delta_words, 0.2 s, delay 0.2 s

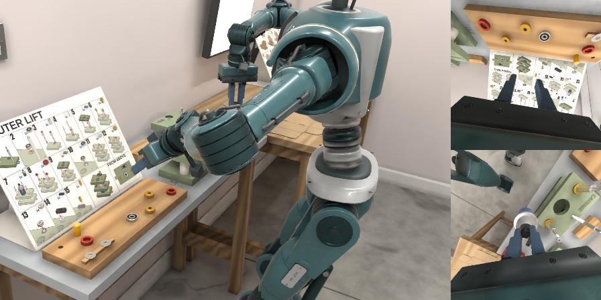R 67 486 1375, 1 100 0, -94 1 -35, 17. L -160 540 1028, -57 70 43, -60 1 -80, 39. Base. Camera 687, 3 43 90, 100 -7 0

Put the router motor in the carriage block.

R left 87 up 9 near 32 ccw 11 close 17 L right 0
